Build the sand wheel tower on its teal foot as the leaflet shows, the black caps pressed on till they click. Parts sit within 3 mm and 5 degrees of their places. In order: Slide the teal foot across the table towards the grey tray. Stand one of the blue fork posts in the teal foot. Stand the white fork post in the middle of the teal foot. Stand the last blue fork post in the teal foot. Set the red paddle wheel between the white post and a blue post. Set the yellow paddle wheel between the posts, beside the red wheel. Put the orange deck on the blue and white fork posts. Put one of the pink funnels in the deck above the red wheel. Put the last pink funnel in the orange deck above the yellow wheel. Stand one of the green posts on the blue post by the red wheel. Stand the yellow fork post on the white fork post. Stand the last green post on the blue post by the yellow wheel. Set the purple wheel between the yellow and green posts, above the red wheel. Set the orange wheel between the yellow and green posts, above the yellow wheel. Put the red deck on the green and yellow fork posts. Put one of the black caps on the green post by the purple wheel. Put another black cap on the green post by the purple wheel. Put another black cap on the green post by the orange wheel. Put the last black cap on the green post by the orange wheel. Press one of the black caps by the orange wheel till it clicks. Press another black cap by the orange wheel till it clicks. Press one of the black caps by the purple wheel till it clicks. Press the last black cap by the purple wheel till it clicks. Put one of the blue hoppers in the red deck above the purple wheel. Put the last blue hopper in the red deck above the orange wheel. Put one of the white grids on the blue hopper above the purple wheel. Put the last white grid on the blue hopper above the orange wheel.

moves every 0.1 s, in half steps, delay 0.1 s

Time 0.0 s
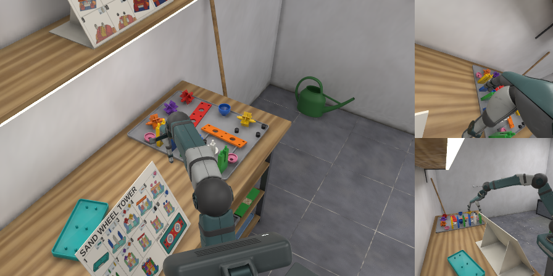C541 R475769546500600500470500595096t515488623i521606624m504606625e513707436

hold
R500496500
R500488500e500488500
R500476500e500476500
R500466500e500464500
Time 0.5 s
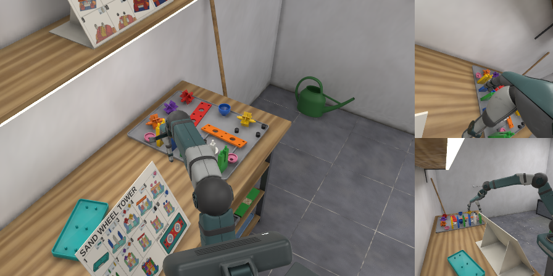C541 R475767547500600500470500595096t515488623i521606624m504606625e513706436

R500458500e500460500
R500448500e500458500
R500452500e500458500
R500454500e500458500
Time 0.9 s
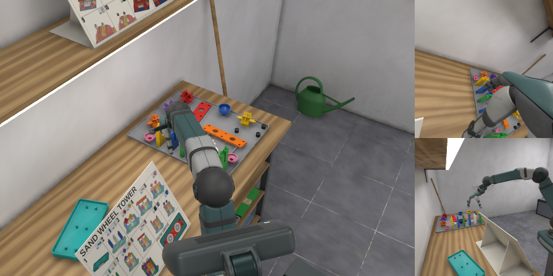C541 R475757547500600500470500595096t515488623i521606624m504606625e513698436

R500460500e500458500
R500460500e500458500
R500458500e500458500
R500456500e500458500
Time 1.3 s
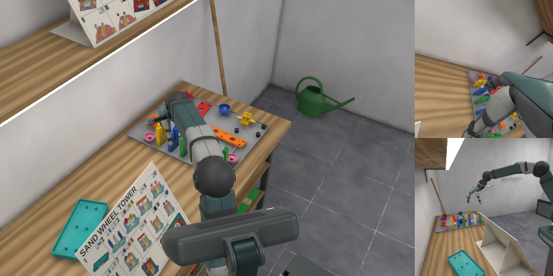C541 R475748547500600500470500595096t515488623i521606624m504606625e513689436

R500458500e500458500
R500460500e500458500
R500460500e500458500
R500458500e500458500
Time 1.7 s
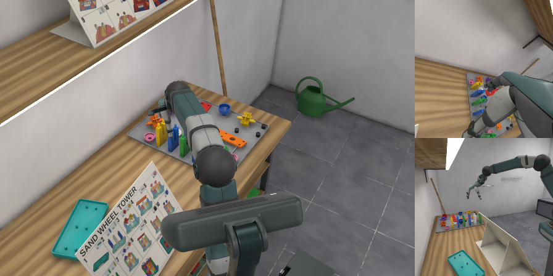C541 R475739547500600500470500595096t515488623i521606624m504606625e513680436

R500458500e500458500
R500458500e500458500
R500460500e500458500
R500460500e500458500
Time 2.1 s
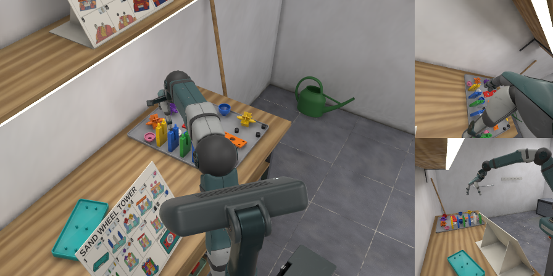C541 R475730547500600500470500595096t515488623i521606624m504606625e513671436

R500460500e500458500
R500464500e500458500
R500474500e500462500
R500488500e500478500
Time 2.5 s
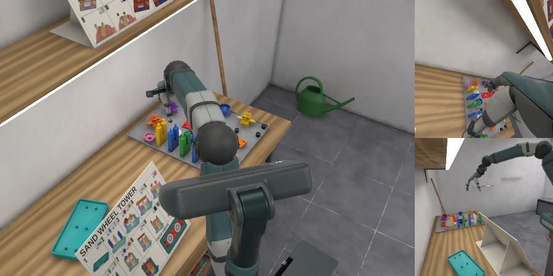C541 R475722547500600500470500595096t515488623i521606624m504606625e513662436

hold
R500498500
hold
hold
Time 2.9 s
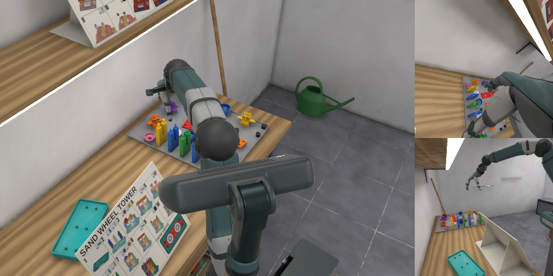C541 R475722547500600500470500595096t515488623i521606624m504606625e513659436

hold
E490501
E465504
E431509
E399513
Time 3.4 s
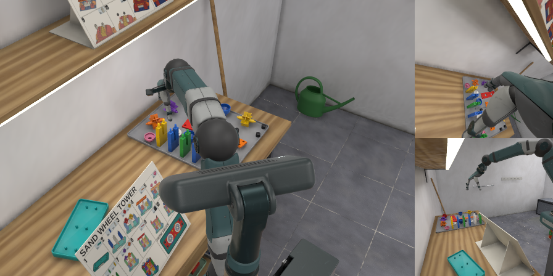C541 R475721547500600500470500595096t515488623i521606624m504606625e513659436

E380515
E379515
E396513
E429509
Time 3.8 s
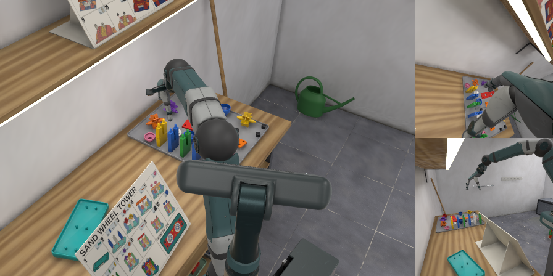C541 R475721547500600500470500595096t515488623i521606624m504606625e513659436

hold
hold
hold
hold
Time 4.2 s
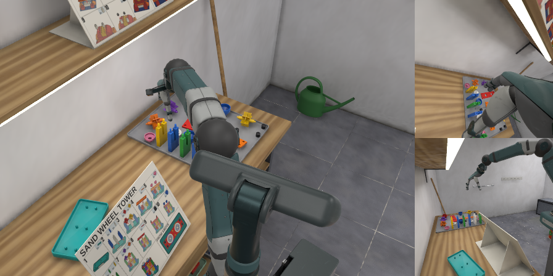C541 R475721547500600500470500595096t515488623i521606624m504606625e513659436

hold
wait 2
B500500502
B499500507
B499500514
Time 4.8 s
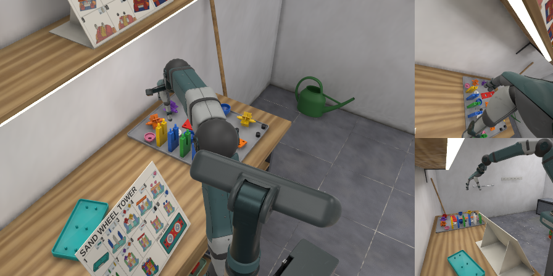C541 R474722546500600500470500595096t515488623i521606624m504606625e513659436

B498500522
R497500499 B498500528
B497500535
B497500540
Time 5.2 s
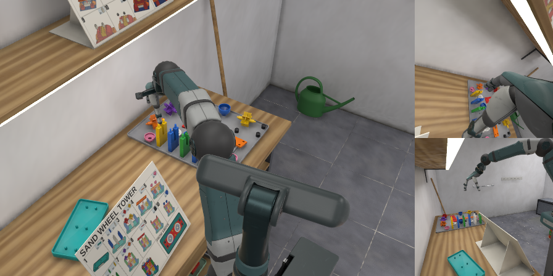C541 R464721541500600500463500593096t515488623i521606624m504606625e511659434

B496500546
B496500552
R499500498 B495500558
B495500562
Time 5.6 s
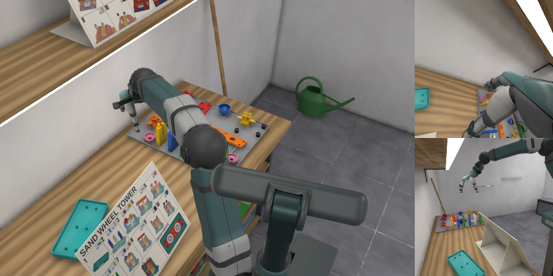C541 R442722526500600500449500586096t515488623i521606624m504606625e505659428

B495500567
R500498500 B495500571
B494500574
B493499578
